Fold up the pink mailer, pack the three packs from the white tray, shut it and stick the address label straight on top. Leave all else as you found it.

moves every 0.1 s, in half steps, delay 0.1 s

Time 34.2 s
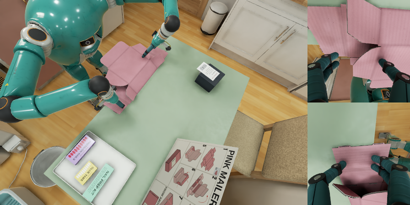C564 R466676330507598519415496553059t500461645i512538647m488537647e392628296 L510664414460590516449493414096t500558645i512444647m488444647e527620478

L514492483495474538500
Ri500508501 L512510486494468548500
L512514486494466550500t500500501e501534521
L510516486494464550500t500499501e501538523
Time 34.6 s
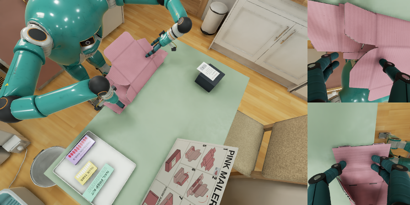C564 R466676330508598519415496553059t500461645i512538647m488537647e392628296 L512662410435576503470478407097t500559645i512444647m488444647e527624479

L509516488492464550500
L509518488492466550500t500498500
L509518488494466548500t500498500
Ri500507502 L505516487494466550500t500498500
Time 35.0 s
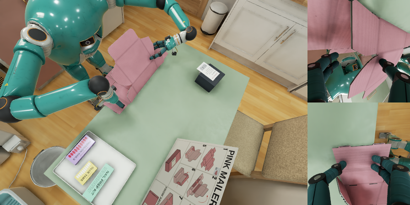C564 R466676330508598519415497553059t500462645i512539646m488537647e392628296 L513664407414547479506468405097t500558646i512444647m488444647e527633484

L505514489494464548500t500498500
L503504486501462546500
L500490484510460544500
L498484481515458541500
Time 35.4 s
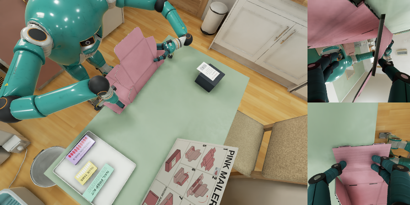C564 R466676330508598519415497553059t500462645i512539646m488537647e392628296 L513664404413515454542476413095t500556646i512444647m488444647e525643492

Ri500507503 L498484481517458541500
L503482478521460540500t500500499e485488552
L504484474527462542500t500501500e487482544
L509484471529462542500t500501500e489478536
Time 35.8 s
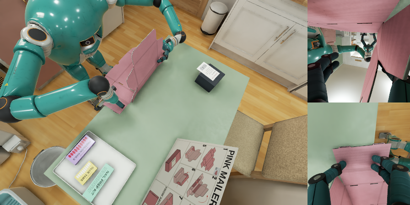C564 R466676330508598519415496553060t500461645i512539646m488537647e392628296 L514660399428501430570504428095t500556645i512444647m488444647e522642503

Ri500506502 L515482471531464541500
L518482467534466539500
R500526502t500491501i500510502m500504500 L523486475533470535500
R500506502t500490501i500511502 L536492515520482521500
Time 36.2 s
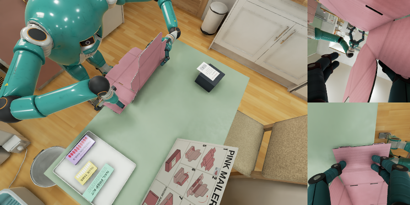C564 R466676330507598519415496553060t500461645i512539647m488537647e392628296 L517656393449502414579541454096t500557646i512444647m488444647e520637509

R501482506502506500500 L549498559507494506500
R507464529500524498500t500492500i500509500 L556500582
R515452555500544498500t500504500i500499499m500498500 L551498585499500498500t500496500i500504500m500504500
R521454575502560499500t500516498i500488498m500491499 L529502575492500484500t500490500i500505500m500510500
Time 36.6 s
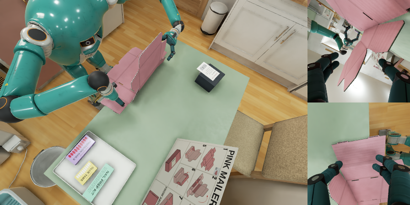C564 R467671334510598518423496563077t500451646i512549648m488541647e393626296 L528655405453505412579548461095t500557646i512444647m488444647e517631516

R525460582502568499500t500507499i500499498m500497500 L507504565481502467500t500493500i500505500m500505500
R536474581502570500500t500504499i500494499m500497500 L484504556473502452500t500498500i500505500m500505500
R546492575502572500500t500501500i500495499 L469504550467502442500t500501500i500505500m500504500e471472536
R556508567502572499500i500495500 L462504548464502438500t500501500i500505500e471470534
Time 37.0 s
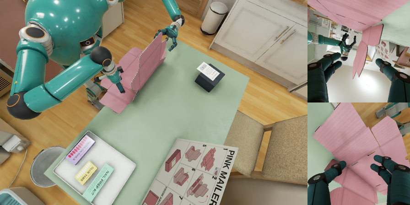C564 R476664353519598510469496595060t500461645i512541647m488536646e409624300 L527655421454503411588512455082t500551646i512451646m488452647e510626526

R563518563502570499500i500495500 L462504548464502438500t500498500e470468532
R567520562502570499500t500504500m500497500 L462506548464502438500t500496500m500501500
R562522556500566498500t500508499i500495499m500494499 L460508546464502438500t500495500i500504500m500504500
R537512534500542498500t500500501i500498500m500501500 L460512538464502436500t500498500i500501500m500501500
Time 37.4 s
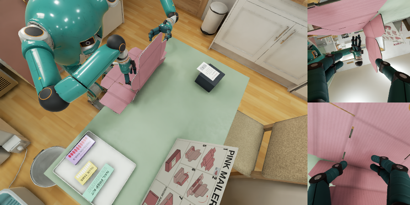C564 R490668366523597500519495598052t500466645i512536646m488534646e429625310 L518656431454500411581459458076t500548646i512455646m488455647e504619533

R512504511500516498500t500498500m500502500 L460520529464502436500t500497500i500504500m500503500
L460526521462502437500t500500499i500499500m500498500
Rt500498500 L460528519462502437500t500500499
L460528521464502436500t500501500m500498500
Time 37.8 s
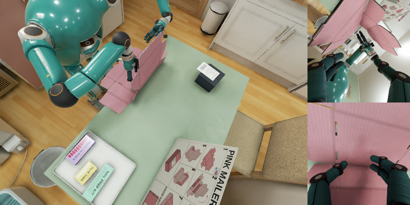C564 R491668367523597499526495596054t500464645i512535646m488535646e432625311 L511660436453498412555421473073t500546645i512456646m488456647e502616534

L460528521464502436500
L458530521464502438500
L462532520467500442500
L479546511480500464500
